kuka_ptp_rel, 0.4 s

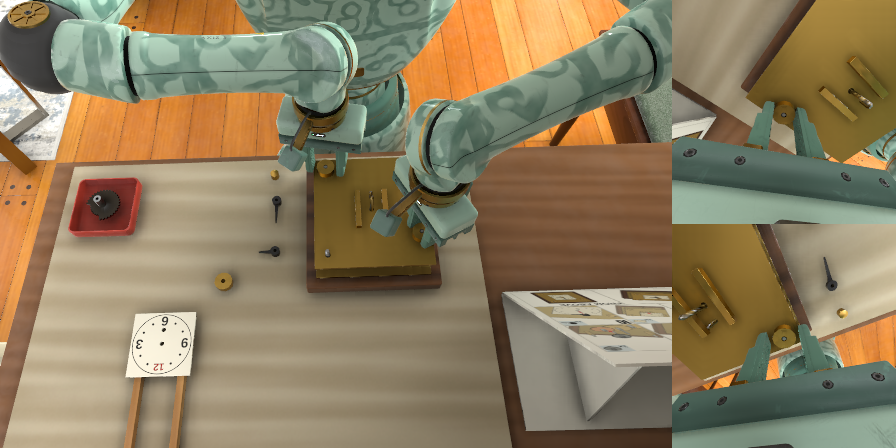R joints 111 22 -96 117 -119 102 75, 421 -42 97, 0 0 -100, -19 -98 0, 35. L joints 117 25 -104 97 -110 95 -22, 533 92 98, 1 0 -100, -89 -45 0, 25. Torso joints 189. Base. Camera 818 -17 706, -44 -2 -90, 2 100 -3

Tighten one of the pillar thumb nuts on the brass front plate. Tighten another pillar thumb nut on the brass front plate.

R: PTP_REL {A1 -0.03, A2 0.02, A3 0.01, A4 -0.03, A5 -0.02, A6 0.02, A7 -0.06}
L: PTP_REL {A1 0.06, A2 -0.10, A3 -0.03, A4 -0.17, A5 0.12, A6 0.07, A7 -0.01}
L: GRIP(0.0)
